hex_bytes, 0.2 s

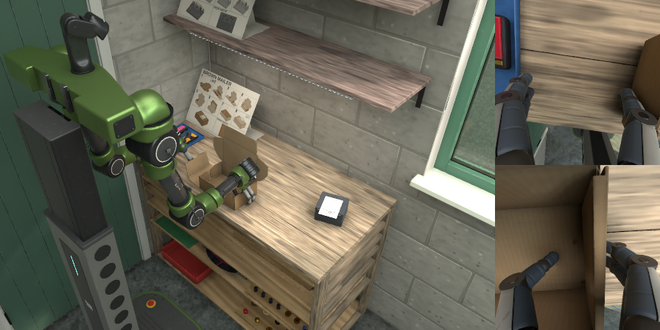R -21 1394 1513, 13 99 11, 76 -3 -65, 58, tips 0 -37 144, 12 38 147, -12 38 146. L -308 1372 1753, 10 98 19, 76 5 -64, 126, tips 0 76 145, 12 -74 147, -12 -74 147. Camera 2274, 0 62 78, 100 0 0

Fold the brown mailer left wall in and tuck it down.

8037F67FF8008008007B38007F280D80080080080080080082F8687607457FF7FB000800800800800800800800800800
